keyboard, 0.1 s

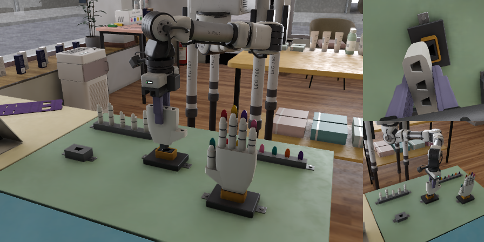R -50 319 806, 1 100 0, 41 -1 91, 24. Base. Camera 459, 0 38 92, 100 1 0

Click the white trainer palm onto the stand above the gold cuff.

> d2 f3 w5 x24
